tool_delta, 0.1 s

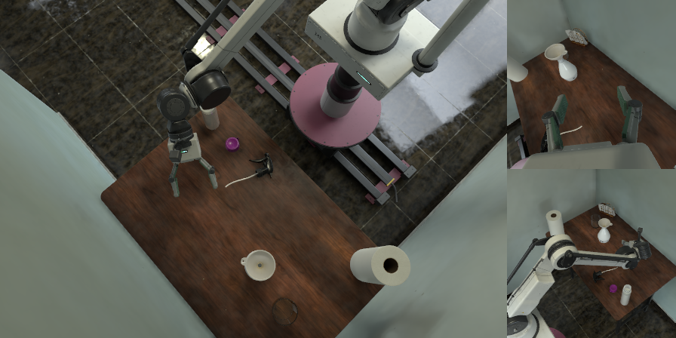R -153 1029 205, 17 64 -75, -98 1 -21, 94. Camera 1287, 1 97 25, 100 -1 0

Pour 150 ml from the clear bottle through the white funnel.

R463521453490498508500
